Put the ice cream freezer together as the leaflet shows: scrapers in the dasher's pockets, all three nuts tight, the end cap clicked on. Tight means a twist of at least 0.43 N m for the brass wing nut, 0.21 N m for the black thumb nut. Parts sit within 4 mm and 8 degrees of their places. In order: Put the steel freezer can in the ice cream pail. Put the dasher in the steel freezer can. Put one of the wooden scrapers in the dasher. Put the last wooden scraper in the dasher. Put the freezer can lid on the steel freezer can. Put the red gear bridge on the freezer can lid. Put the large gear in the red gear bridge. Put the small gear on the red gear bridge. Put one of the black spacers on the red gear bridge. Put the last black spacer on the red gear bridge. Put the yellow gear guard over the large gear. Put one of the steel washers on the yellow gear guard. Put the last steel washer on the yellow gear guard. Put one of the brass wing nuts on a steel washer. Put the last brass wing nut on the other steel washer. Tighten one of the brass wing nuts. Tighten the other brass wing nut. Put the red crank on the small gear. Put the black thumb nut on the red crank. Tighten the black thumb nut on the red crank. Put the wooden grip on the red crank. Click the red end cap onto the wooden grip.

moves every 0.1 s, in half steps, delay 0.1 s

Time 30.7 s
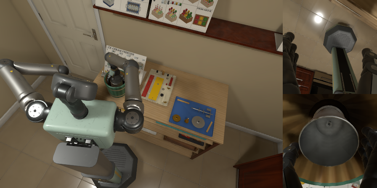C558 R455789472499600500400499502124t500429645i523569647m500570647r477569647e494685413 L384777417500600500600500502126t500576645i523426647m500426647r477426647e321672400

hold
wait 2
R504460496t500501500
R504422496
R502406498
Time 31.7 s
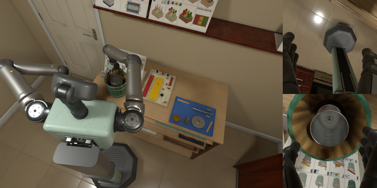C558 R456769471499600501400499502122t500430645i523569647m500569646r477569647e498672412 L384777416500600500600500502126t500576645i523426647m500426647r477426647e321672400

R502500498
Ri500501500
Rt500499500i500506498m500501500r500505498
Rt500497500i500517494m500502500r500516494
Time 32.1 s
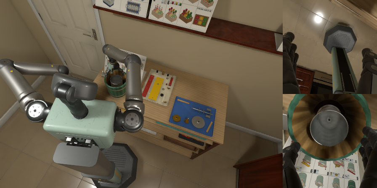C558 R455769472499600500400499502122t500430645i523569647m500569646r477569647e497672412 L384777417500600500600500502126t500576645i523426647m500426647r477426647e321672400

Rt500496500i500522491m500504500r500522490
Rt500496500i500523488m500504500r500523488
Rt500497500i500515490r500516490
Ri500512491r500510493
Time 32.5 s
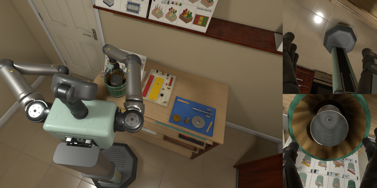C558 R455769471499600500400499502126t500425645i523593637m500574646r477592637e497672412 L384777417500600500600500502126t500576645i523426647m500426647r477426647e321672400

Ri500508494r500507495
Rr500505496
R504498490t500502500m500497500r500503497
R506502464t500506500m500494500e524488498
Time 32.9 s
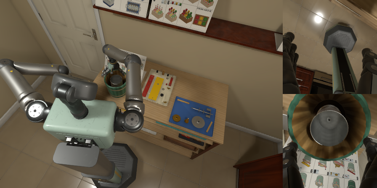C558 R455769471499600500400499502126t500424645i523603629m500574646r477602630e498672412 L384777417500600500600500502126t500576645i523426647m500426647r477426647e321672400

R509506436t500509500m500491500
R527508414t500511500m500490500
R545510403t500511500m500489500
R563510407t500509500m500489500
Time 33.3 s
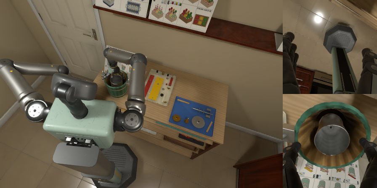C558 R459771457499600501400499502111t500434645i523603629m500563647r477598633e514669410 L384777417500600500600500502126t500576645i523426647m500426647r477426647e321672400

R573508415t500507500m500489500
R577506421t500506500m500489500e586490469
R579506423498500498500t500506499m500489499
R577504423t500507500m500488495
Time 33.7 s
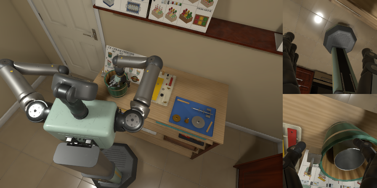C558 R475773439498600501400498502090t500443645i523603629m500550646r477598633e535667403 L384777417500600500600500502126t500576645i523426647m500426647r477426647e321672400

R577502419t500508499m500488490
R575500417t500508500m500489487
R573500413t500509497m500490488e571496445
R573504415t500509494m500490493
